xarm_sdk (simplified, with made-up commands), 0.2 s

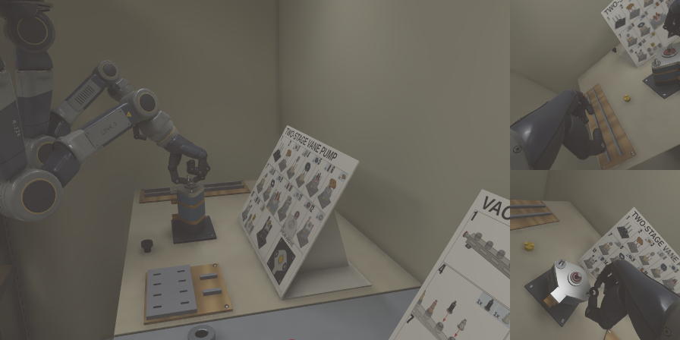R 443 42 994, 0 0 -100, 96 26 0, 8, tips 18 30 107, 18 61 109, 6 45 63, -10 43 56, -22 42 51. L 348 343 1053, 1 0 -100, -100 0 -1, 17, tips 17 -25 107, 17 -70 107, 6 -44 74, -10 -40 66, -22 -39 59. Base. Camera 383 -959 1308, 21 94 -27, 97 -22 -2
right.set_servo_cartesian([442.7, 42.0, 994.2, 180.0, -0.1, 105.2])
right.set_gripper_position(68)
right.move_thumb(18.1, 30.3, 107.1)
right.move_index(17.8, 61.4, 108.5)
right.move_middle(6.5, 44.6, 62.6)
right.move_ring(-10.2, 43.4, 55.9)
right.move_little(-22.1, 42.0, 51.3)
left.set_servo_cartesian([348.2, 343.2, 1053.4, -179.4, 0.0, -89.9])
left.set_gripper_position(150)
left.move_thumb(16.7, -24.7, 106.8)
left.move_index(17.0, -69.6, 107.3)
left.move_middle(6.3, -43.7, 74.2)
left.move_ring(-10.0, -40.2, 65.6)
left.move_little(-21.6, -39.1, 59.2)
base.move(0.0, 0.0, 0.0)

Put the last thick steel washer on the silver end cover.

right.set_servo_cartesian([444.2, 41.7, 991.6, 180.0, -0.1, 105.3])
right.set_gripper_position(0)
right.move_thumb(18.1, 39.3, 102.0)
right.move_index(19.9, 51.0, 103.0)
right.move_middle(6.5, 44.6, 63.4)
right.move_ring(-10.3, 43.6, 55.4)
right.move_little(-21.7, 42.0, 51.4)
left.set_servo_cartesian([348.3, 343.3, 1053.4, -179.4, 0.0, -89.9])
left.set_gripper_position(149)
left.move_thumb(16.6, -24.6, 106.8)
left.move_index(16.9, -69.7, 107.3)
left.move_middle(6.3, -43.7, 74.4)
left.move_ring(-10.0, -40.2, 65.7)
left.move_little(-21.5, -39.1, 59.2)
